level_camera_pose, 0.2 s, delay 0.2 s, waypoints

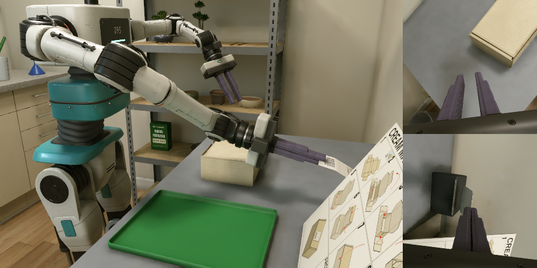R 279 316 742, 92 21 -34, 20 -98 -7, 0. L 125 282 1238, 43 82 -38, -85 22 -48, 22. Base. Camera 454, 0 32 95, 100 1 0
R570579435592521466520402493000 L531570560543582462415522452022 B500500500

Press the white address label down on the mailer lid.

R567579438592521466520402493000 L531570557543582461415522452027
